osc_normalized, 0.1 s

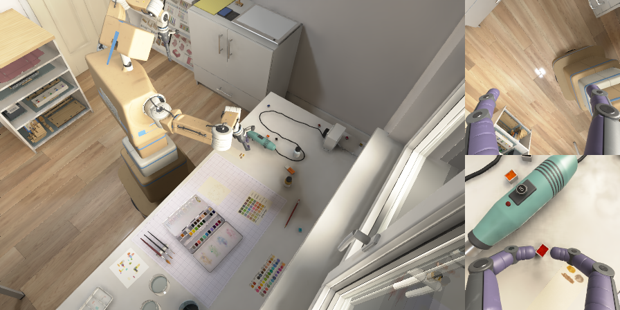R 411 -466 26, 37 -22 -90, -51 -86 0, 19, tips 0 -18 130, 0 18 130. L 370 291 192, 0 0 -100, -34 -94 0, 126, tips 0 75 146, 0 -74 147. Base. Camera -280 -1164 1406, 35 42 -84, 79 -61 2

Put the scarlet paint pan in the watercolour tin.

[0.000, 0.000, -0.006, 0.000, 0.000, 0.000, 0.74, 0.000, 0.000, 0.000, 0.000, 0.000, 0.000, 0.000, 0.000, 0.000, 0.000, 0.000, 0.000, -1.00, 0.000, 0.000, 0.000, 0.000, 0.000, 0.000, 0.000, 0.000, 0.000]
